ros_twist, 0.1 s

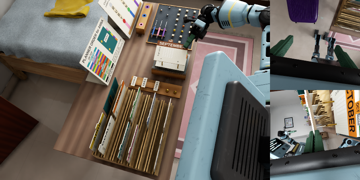R 383 -528 156, 36 92 -15, 5 -18 -98, 2. L 369 224 388, 0 0 -100, 0 -100 0, 110. Base. Camera 356 151 1036, 20 -40 -89, -95 -29 -9

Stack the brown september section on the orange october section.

right_twist: {linear: {x: -0.010, y: -0.019, z: -0.038}, angular: {x: 0.10, y: 0.11, z: -0.08}}
right_gripper: {position: 0.000}
left_twist: {linear: {x: 0.000, y: 0.000, z: 0.000}, angular: {x: 0.00, y: 0.00, z: 0.00}}
left_gripper: {position: 0.110}
cmd_vel: {linear: {x: 0.000, y: 0.000}, angular: {z: 0.00}}
